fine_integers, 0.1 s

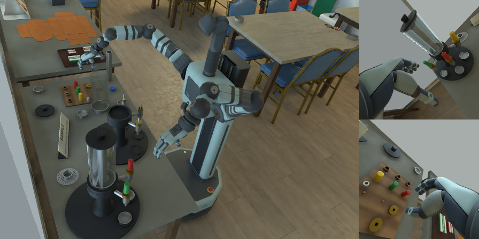R 548 -536 904, 1 1 -100, 96 -29 0, 45, tips 13 10 104, 20 68 105, 5 68 105, -8 34 56. L 501 398 1141, 0 -1 -100, -100 -6 0, 81, tips 13 10 103, 18 -89 104, 3 -89 105, -11 -90 102. Base. Camera 918 996 1939, -45 -60 -66, -87 47 16
54771,-53551,90351,-25195,-18714,-161,4460,1254,1038,10390,2015,6760,10512,503,6755,10474,-830,3372,5555,50143,39832,114075,22786,-21556,36,8060,1262,1029,10332,1775,-8900,10427,335,-8949,10526,-1056,-9013,10209,0,0,0

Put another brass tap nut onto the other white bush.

54071,-54617,84810,-25558,-18190,-155,4473,1266,1005,10392,2013,6778,10513,501,6767,10474,-828,3372,5565,50148,39841,114067,22787,-21554,45,8060,1261,1028,10332,1776,-8900,10427,335,-8949,10526,-1057,-9013,10209,8,-18,-4
